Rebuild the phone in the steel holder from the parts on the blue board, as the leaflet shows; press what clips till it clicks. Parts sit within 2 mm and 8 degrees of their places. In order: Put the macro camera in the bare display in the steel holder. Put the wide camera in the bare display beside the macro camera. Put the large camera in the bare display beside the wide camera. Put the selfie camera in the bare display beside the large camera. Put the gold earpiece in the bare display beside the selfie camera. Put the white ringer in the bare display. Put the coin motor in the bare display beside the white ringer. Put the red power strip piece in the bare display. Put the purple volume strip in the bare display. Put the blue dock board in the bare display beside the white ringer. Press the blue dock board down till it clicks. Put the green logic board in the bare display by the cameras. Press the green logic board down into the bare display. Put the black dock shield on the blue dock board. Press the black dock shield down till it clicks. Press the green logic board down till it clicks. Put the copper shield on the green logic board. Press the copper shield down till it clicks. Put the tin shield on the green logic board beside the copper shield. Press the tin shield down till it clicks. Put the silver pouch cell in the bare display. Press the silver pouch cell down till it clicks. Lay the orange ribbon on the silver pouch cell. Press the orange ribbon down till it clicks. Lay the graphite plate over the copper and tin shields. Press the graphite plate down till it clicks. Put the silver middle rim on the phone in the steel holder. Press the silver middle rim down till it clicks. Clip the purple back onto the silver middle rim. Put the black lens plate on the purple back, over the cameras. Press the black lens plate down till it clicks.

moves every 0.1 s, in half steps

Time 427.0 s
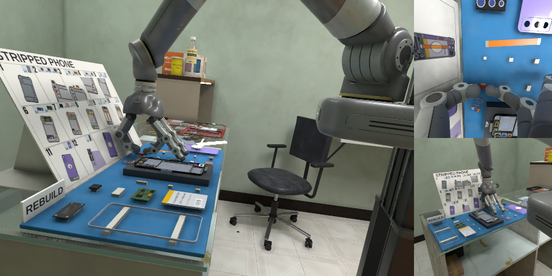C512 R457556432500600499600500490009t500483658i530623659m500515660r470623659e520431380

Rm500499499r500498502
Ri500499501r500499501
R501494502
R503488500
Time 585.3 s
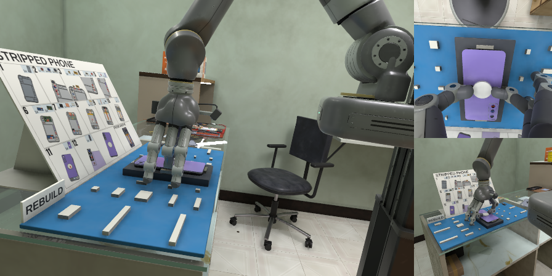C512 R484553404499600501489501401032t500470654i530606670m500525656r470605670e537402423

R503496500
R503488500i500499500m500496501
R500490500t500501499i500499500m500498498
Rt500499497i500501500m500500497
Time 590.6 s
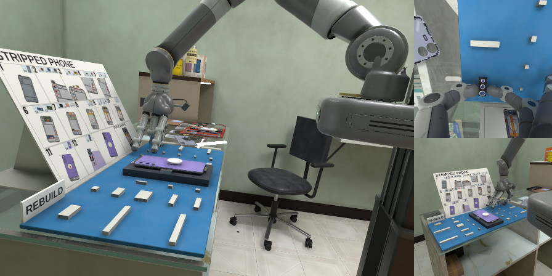C512 R462557468500600500489500401014t500480658i530625657m500518660r470623659e533420456

Rt500505500m500495500
Rt500504500m500495500
Rt500501498i500498501m500497498r500502498
Ri500494505r500499500
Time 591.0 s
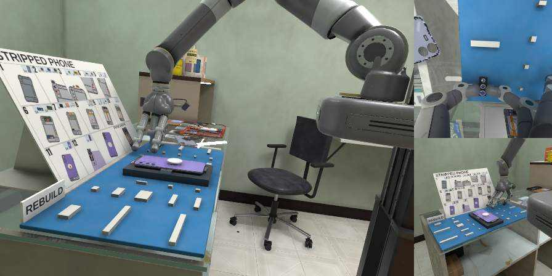C512 R462556468500600500489500401009t500483659i530625657m500515661r470622660e533420456

Ri500493506m500497497r500498502
Ri500494505r500498502
Ri500493505r500499500
Ri500493505m500497499r500499500
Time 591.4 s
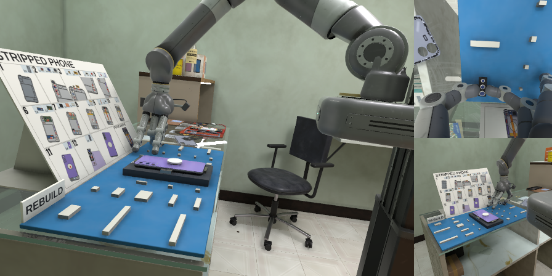C512 R462557468500600500489500401010t500482658i530617663m500515660r470618663e533420456

hold
R500498500i500496503r500494504
R501494494
R503488485
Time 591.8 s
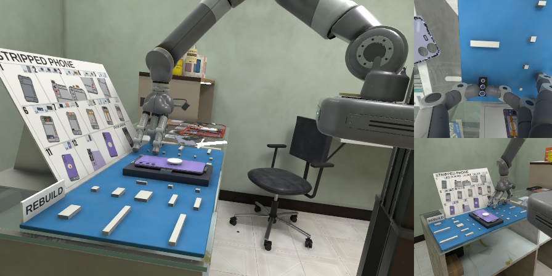C512 R462556467500600500489500401010t500482658i530611667m500515660r470613666e533419456

R505478462
R506472438
R508470413499500498500
R509470399
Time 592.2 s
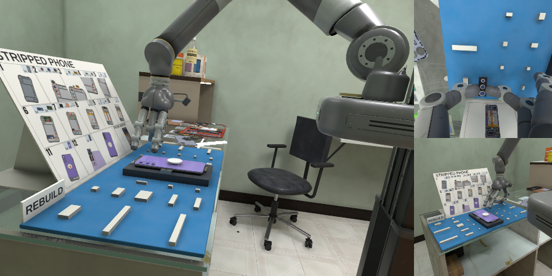C512 R463551457500600500489500401010t500482658i530611668m500515660r470611667e535413449

R510476393
R510482390
R510492390
R510500393
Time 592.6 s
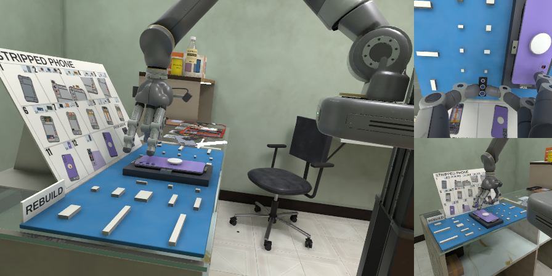C512 R465547430500600500489500401010t500482658i530611668m500515660r470611667e535408437

R510504396
R511506400
R509506414
R508504428
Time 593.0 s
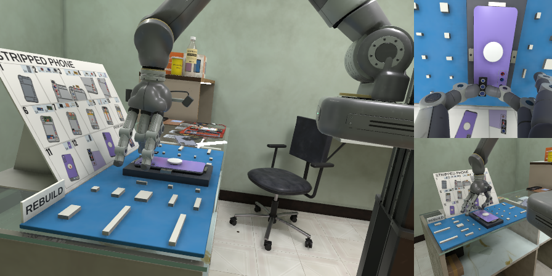C512 R467548408500600500489500401010t500482658i530611668m500515660r470611667e533407427

R505504449
R503504466
R502502480
R501500492
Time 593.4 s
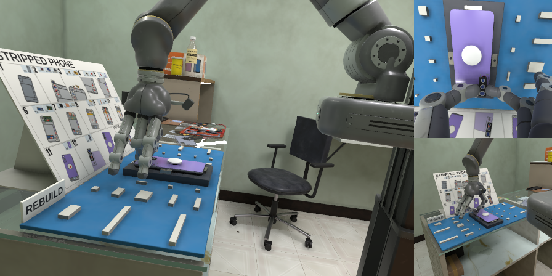C512 R468549400500600500489500401010t500482658i530611668m500515660r470611667e531407422

hold
R500500500
hold
hold
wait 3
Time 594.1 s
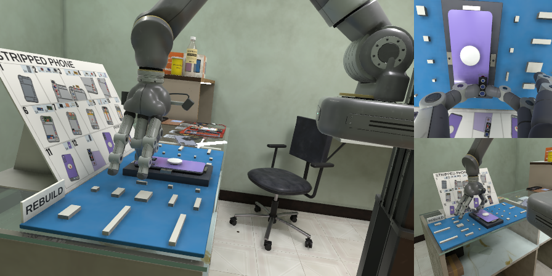C512 R468549399500600500489500401010t500482658i530611668m500515660r470611667e531407422

R500502500501498502500
R501506502
R503510500500498500500
R502510499
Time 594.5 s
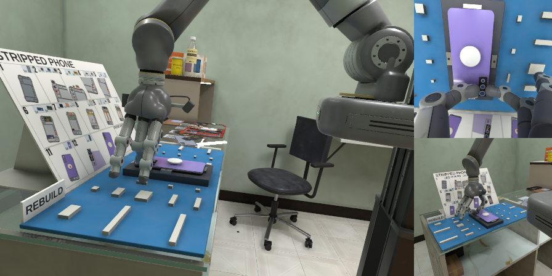C512 R469550399500600500491500400010t500482658i530611668m500515660r470611667e531408422

R500506500
R500504500t500501500
Rm500499500
Rt500499500m500501500
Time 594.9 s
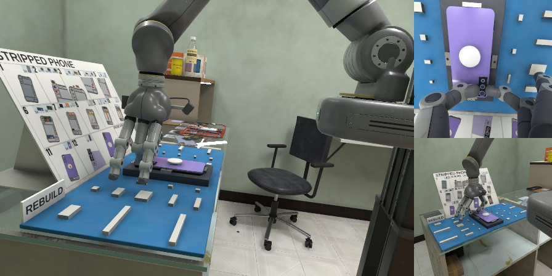C512 R468551399500600500490500400010t500482658i530611668m500515660r470611667e530408422

Rt500498500m500503500
Rt500496500m500504500
Rt500497500i500506496m500504500r500506496
Ri500510493r500510493
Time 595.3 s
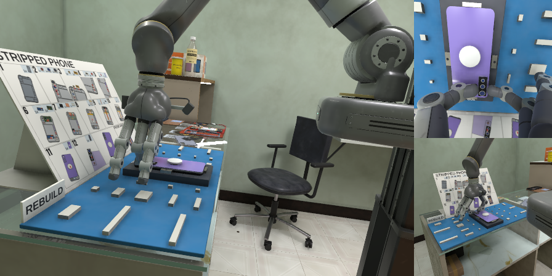C512 R468551399500600500491500400016t500479658i530613666m500519660r470613666e530408422

Ri500511492r500511492
Ri500508493r500508493
Ri500505496r500505496
Ri500502498
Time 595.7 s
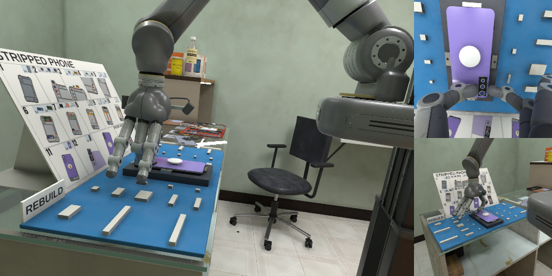C512 R468551399500600500491500400017t500479658i530621661m500519660r470623658e530408422

Ri500505496r500502498
hold
Rt500496500i500503497m500504500
hold
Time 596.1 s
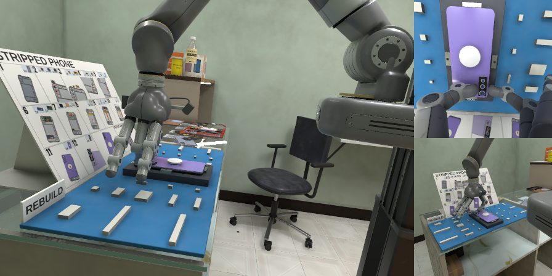C512 R468551399500600500491500400020t500477658i530625657m500521660r470624657e530408422

R500498500
hold
hold
R500498500
R500496500500498500500
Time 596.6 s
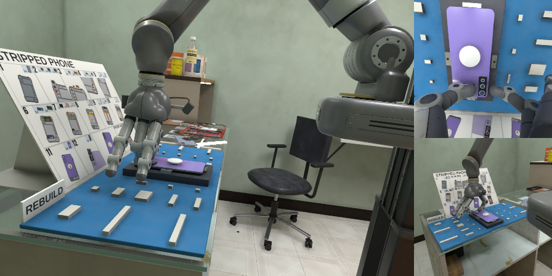C512 R468551399500600500491500400025t500475658i530625657m500523660r470624657e530408422

R501492502500494500500
R501492502500486500500
R501490502500466500500
R500490500500444500500t500506500m500495500
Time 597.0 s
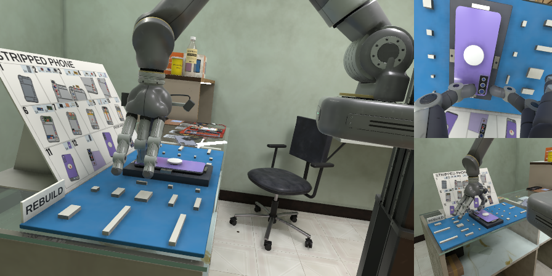C512 R469549399500600500505500400025t500475658i530625657m500523660r470624657e531407424

R500494500500422500500t500503499i500499501m500497498r500499501
R500498500500406500500t500504499i500494505m500497498r500495504
R501500502500402500500t500499500i500500501m500499500r500501500
R501500502500404500500t500501500i500497502m500498500r500497502
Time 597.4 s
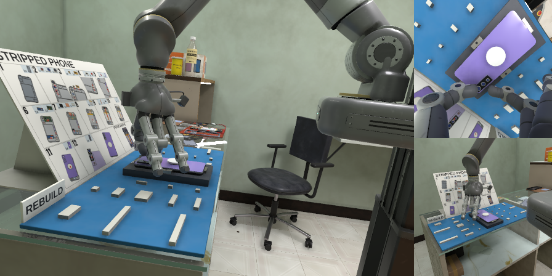C512 R469548399500600500566500425018t500478657i530621660m500520659r470622659e531409430

R500500500500412500500i500495504r500495504
R500500500500422500500t500502500i500503498m500498500r500502499
R500500500500438500500t500501500i500502498m500498500r500502499
R501500502500454500500t500502500i500505496m500499501r500505496
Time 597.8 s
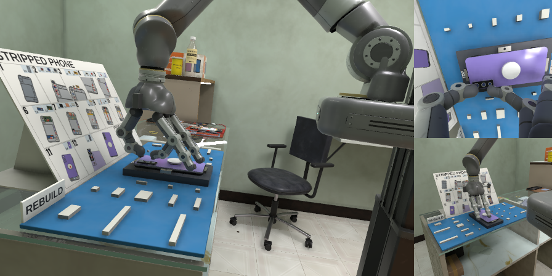C512 R469548400500600500597500476016t500479658i530624658m500518659r470623658e531411436

R500500500500472500500i500499500m500498499r500499501
R500500500500486500500t500499500i500503497m500501500r500501499
R500500500500494500500t500501500
Rm500501501
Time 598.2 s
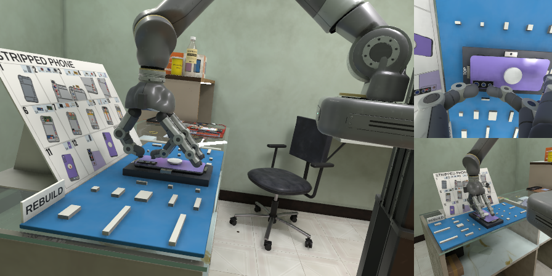C512 R469548400500600500600500490015t500479658i530624658m500517659r470624658e531412437

Rt500501500
hold
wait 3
R502504499
R502510496
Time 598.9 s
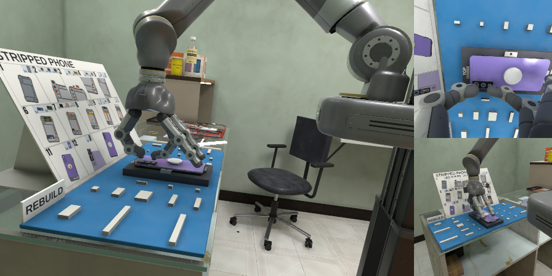C512 R469549399500600500600500490015t500480658i530624657m500518660r470625657e531412437

R500512497
R500510500
R501510502
R501512502
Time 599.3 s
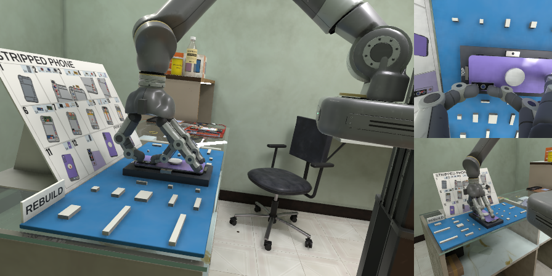C512 R469551399500600500600500490014t500480658i530624657m500518660r470625657e529413437

R501516502
R501522502
R500526503t500499501
R501530502t500500501i500497503m500498501r500496503
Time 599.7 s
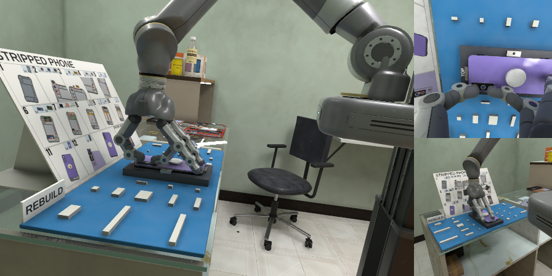C512 R469552399499600500600501490014t500481656i530624657m500518657r470625657e529414437

R501530502i500493506r500494505
R501530502r500493506
Ri500493506r500492506
Ri500492506r500493505
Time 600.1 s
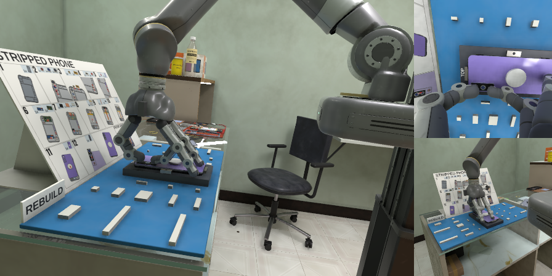C512 R469552399499600500600501490014t500480655i530622659m500518657r470618663e528414437

hold
Rr500496503
R501528502i500495504
R501518502t500499502i500497503m500499502r500501499
R501508502t500498503i500501500m500501503r500509494
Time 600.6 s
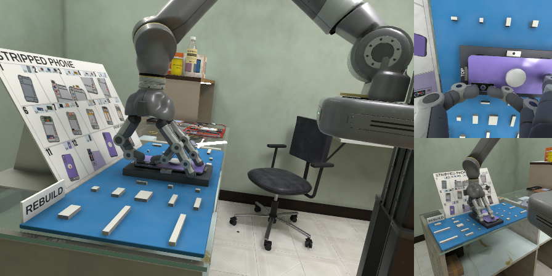C512 R469552399500600500600500490014t500480655i530621660m500518657r470611667e529414437

R501498502t500496503i500503497m500503503r500513490
R501490502i500502498m500504503
R501486502t500496502i500504496m500504502
R501486502i500503497
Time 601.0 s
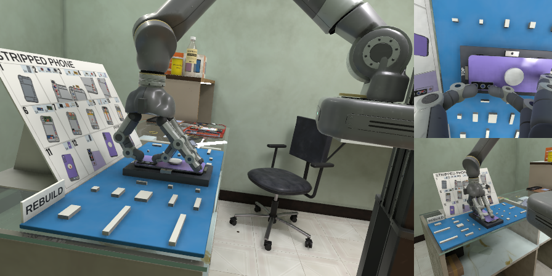C512 R469550399500600500600500490019t500478658i530620661m500520660r470623658e530413437

R503482500t500499500r500501499
R508478501t500497500m500503500
R517470502t500489500i500503497m500511500
R527466504t500484506i500503497m500519510
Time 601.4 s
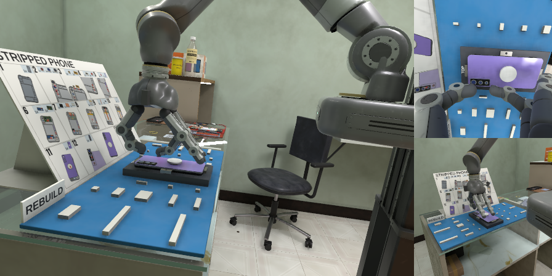C512 R471545399500600500600500490027t500474658i530619662m500524660r470624657e534409437

R532462504t500481514i500503497m500517514
R537460503t500485515i500503497m500512513
R538458505m500508508
R539456504
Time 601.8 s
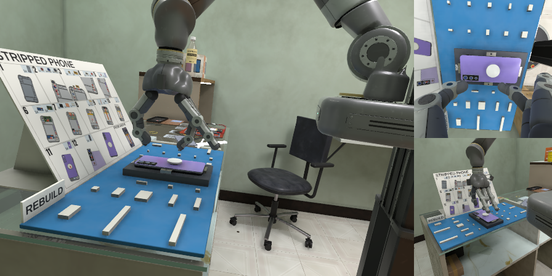C512 R479536400499600500600501490065t500455672i530616664m500543675r470625657e543401437

R538456505
R538458505i500506495
R537462503
R537468503t500499500
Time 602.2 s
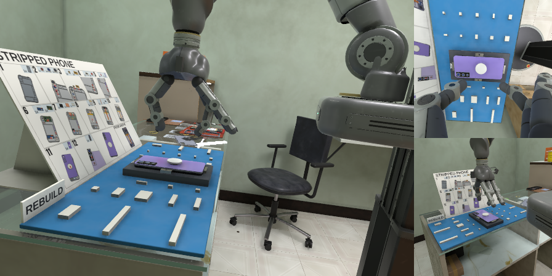C512 R487526401499600500599501490069t500453674i530617664m500546677r470625657e554393436

R535472505i500505496
R534476506i500505496
R531484503i500505496
R525492502i500504496
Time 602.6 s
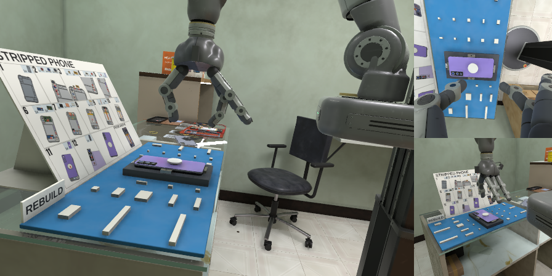C512 R494521402499600500599501490070t500453675i530621660m500546677r470625657e564388433

R517498502i500503497
R510500502
R507500502
hold
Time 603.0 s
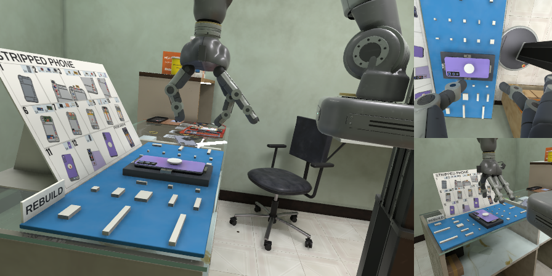C512 R497521403500600500600500490070t500453675i530624657m500546677r470625657e566387433

hold
hold
hold
hold
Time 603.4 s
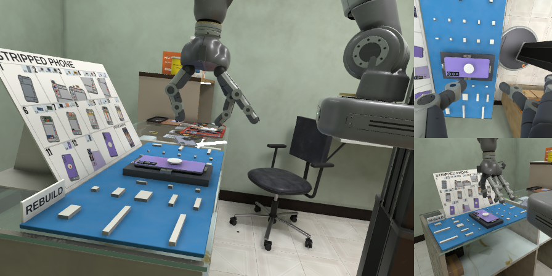C512 R498521403500600500600500490070t500453675i530624657m500546677r470625657e566387433

hold
hold
hold
hold
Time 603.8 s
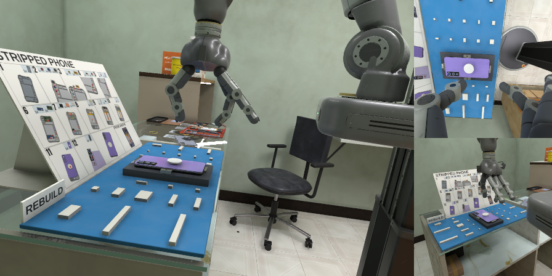C512 R498521403500600500600500490070t500453675i530624657m500546677r470625657e566387433

done
